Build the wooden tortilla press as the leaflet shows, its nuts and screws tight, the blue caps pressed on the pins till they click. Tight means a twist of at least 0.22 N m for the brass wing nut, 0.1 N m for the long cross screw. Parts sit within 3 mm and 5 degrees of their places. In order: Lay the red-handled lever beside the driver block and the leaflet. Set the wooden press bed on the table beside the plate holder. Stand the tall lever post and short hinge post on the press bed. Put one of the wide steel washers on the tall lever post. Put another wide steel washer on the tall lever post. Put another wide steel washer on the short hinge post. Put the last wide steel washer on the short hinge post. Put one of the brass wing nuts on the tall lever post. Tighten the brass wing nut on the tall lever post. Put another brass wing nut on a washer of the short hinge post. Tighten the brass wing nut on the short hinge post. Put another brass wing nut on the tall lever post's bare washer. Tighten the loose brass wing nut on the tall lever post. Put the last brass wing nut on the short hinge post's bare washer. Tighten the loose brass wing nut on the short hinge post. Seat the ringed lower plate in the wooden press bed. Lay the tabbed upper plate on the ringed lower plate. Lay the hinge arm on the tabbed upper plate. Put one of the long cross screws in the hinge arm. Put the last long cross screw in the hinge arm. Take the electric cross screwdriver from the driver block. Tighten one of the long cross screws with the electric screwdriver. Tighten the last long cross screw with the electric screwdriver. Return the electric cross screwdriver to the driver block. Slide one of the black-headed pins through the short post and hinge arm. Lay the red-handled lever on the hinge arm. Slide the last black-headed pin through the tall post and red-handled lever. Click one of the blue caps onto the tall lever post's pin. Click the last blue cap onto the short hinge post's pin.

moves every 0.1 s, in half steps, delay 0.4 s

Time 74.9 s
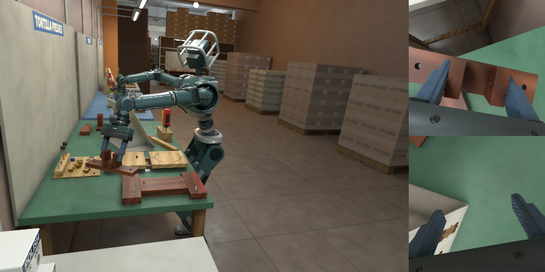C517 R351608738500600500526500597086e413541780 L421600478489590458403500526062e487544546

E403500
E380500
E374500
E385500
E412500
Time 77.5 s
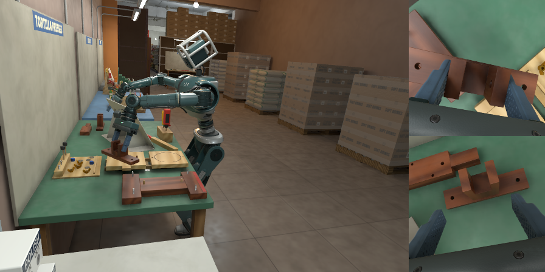C517 R322613743442580483474502597086e419549788 L414605522478592467418501558062e500545544

L497502524
R500500500 L498500506500502500500
L500498500
hold
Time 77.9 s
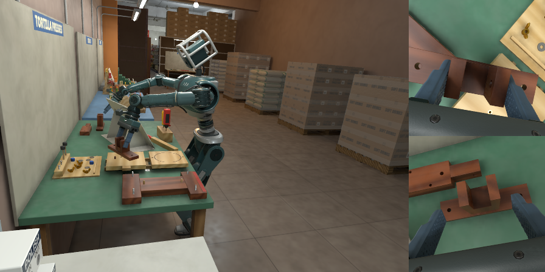C517 R317616743438576481471500596086e416551785 L411607540473592472428500569062e499544544

hold
hold
R492510498
R482520497
R471534493
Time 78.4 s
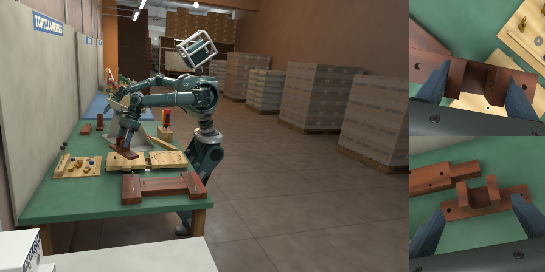C517 R317616743438576481471500596086e416551785 L411608542473592472429500571062e499544544

R465542492
R465544492502500501500
R471536493
R478526496
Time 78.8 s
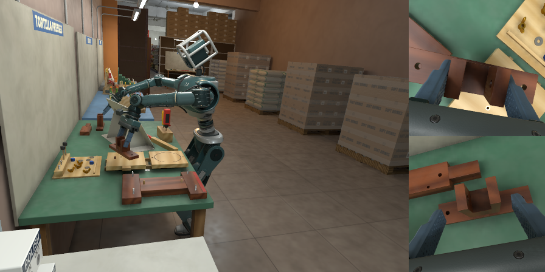C517 R315619742438576481471501596086e414552783 L411608542473592472429500570062e499544544

R486516498
R492508498
hold
hold
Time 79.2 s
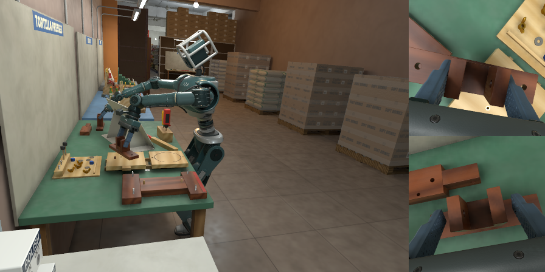C517 R308628740438577482471500596086e408557776 L411608542473592472429500570062e499544544

R501500502500500500464
hold
hold
hold
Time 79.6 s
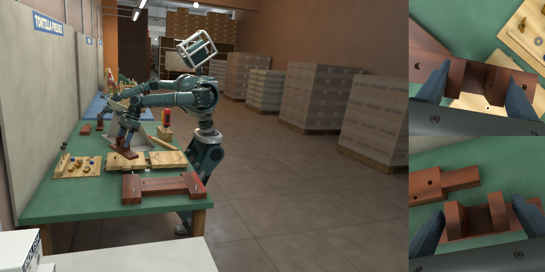C517 R307629740438577482471500596086e406558773 L411608542473592472429500570062e499544544

hold
R500500500
R500498500
R500492500
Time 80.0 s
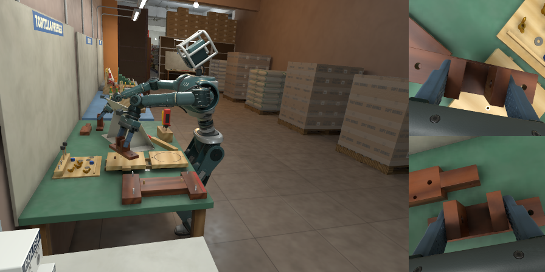C517 R307629740438576482471500596062e407558773 L411608542473592472429500570062e499544544

R500482500
R500462500
R500446500e505470510
R501444498
R501456498
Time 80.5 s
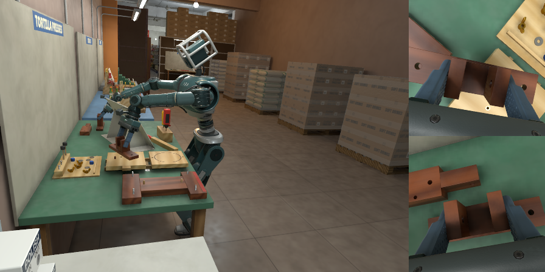C517 R307629740438577482471500596062e407558774 L410608542473592472429500570062e499544544

R500476500
hold
hold
R503486490
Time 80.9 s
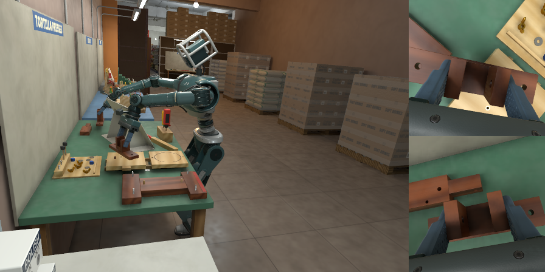C517 R307619740438577482471500596062e408553775 L411608542473592472429500570062e498543544

R506472479
R509452461
R514440446
R517426434
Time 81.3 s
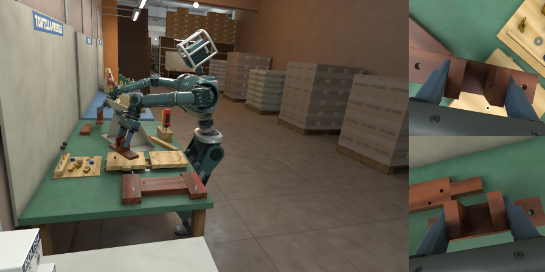C517 R307617740438577482471500596062e408552776 L411608542473592472429500570062e498543544

R518422432
R517422430e494460479
R518426426e493460475
R521440423e488466469
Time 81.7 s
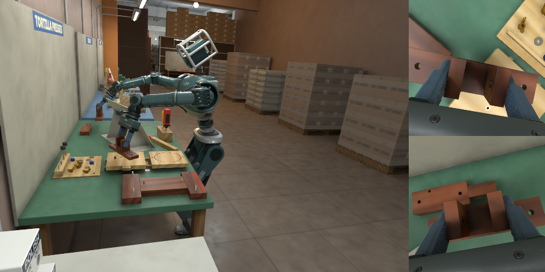C517 R309606730438577482471500596062e408548776 L411608542473592472429500570062e498543544

R522456413e484472462
R524478407e479478452
R524490399
R526496399
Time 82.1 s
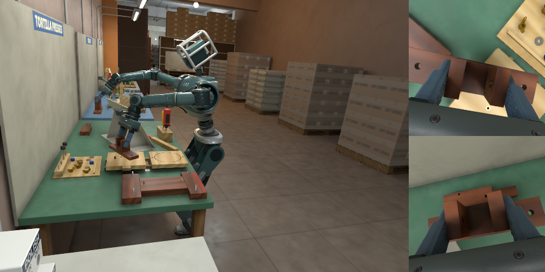C517 R313590715438577482471500596062e407540772 L411608542473592472429500570062e499544544

R526498397
R527500395
R524500397e483488424
R526500399
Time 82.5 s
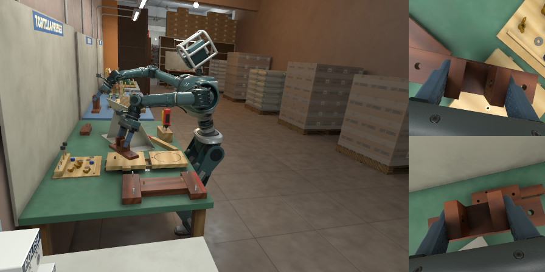C517 R318586694438577482471500596062e403535762 L411608542473592472429500570062e499544544

R526504397
R525516401
R524528405
R523542409
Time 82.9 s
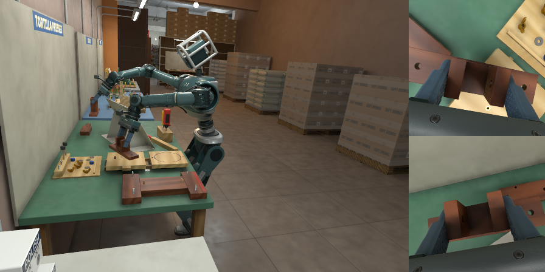C517 R323586672438577482471500596062e398533747 L411608542473592472429500570062e499544544

R522550413
R520550418
R518546426e508528423
R515536444
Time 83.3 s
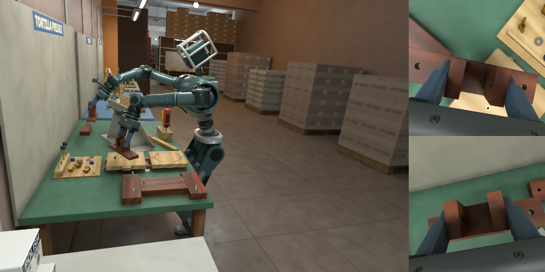C517 R328591651438576482471500596062e396534730 L411608542473592472429500570062e499544544

R511522464500500500500
R505508485
hold
R502498501
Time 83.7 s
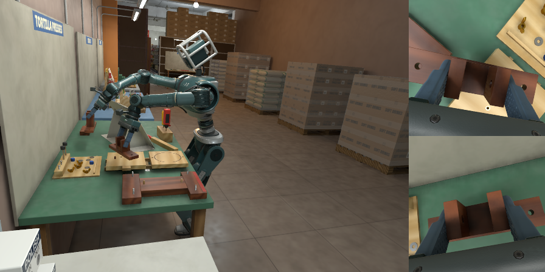C517 R333601634438576481471500596062e397541713 L410608542473592472429500570062e499544544

hold
hold
B499502500
B498504500
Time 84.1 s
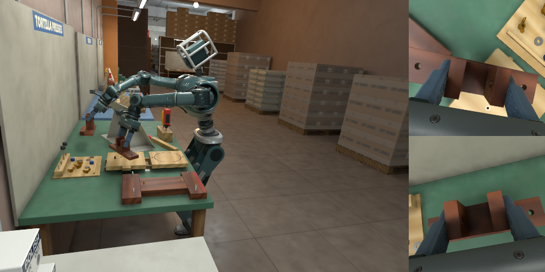C517 R334603631438576481471500596062e398543708 L411608542473592472429500570062e499544544

B497507500
B496509500
B494512500
B493515500
B492518500
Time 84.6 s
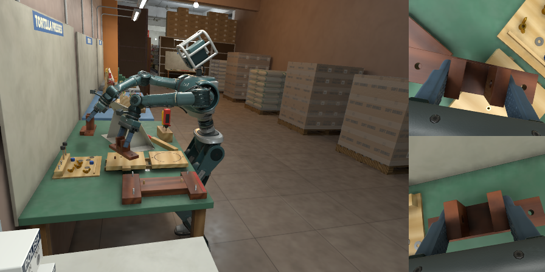C517 R334603630438577481471500596062e399543707 L411608541473592472429500570062e499544544

B491520500
B490522500
B489525501
B488527501
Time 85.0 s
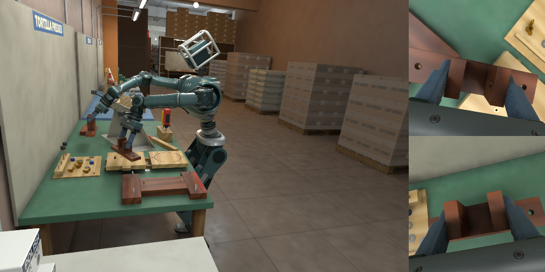C517 R338603626438577481471500596062e402543703 L415608537473592472429500570062e503544540

B486529500
B485530500
B485532500
B485534501
